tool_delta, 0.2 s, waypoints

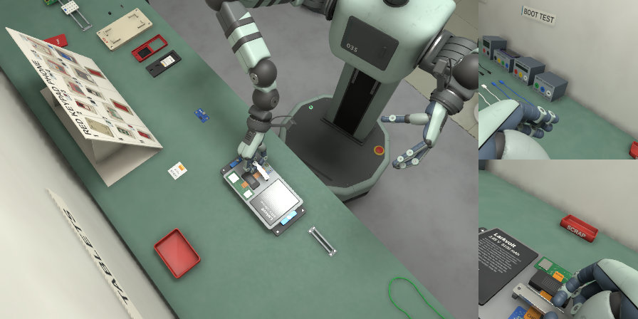R 28 1033 419, 26 90 -35, -75 -4 -66, 2, tips 14 29 91, 15 49 93, 5 38 53, -9 36 47. L 300 752 361, -87 48 -7, -14 -11 98, 81, tips 13 10 103, 18 -89 104, 3 -89 105, -11 -90 102. Base. Camera 1911, -2 92 39, 100 2 0

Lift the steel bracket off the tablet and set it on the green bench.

R502502499500500500498t503509494i502489493m500501499r500500499 L500498502500500500500 B500500500
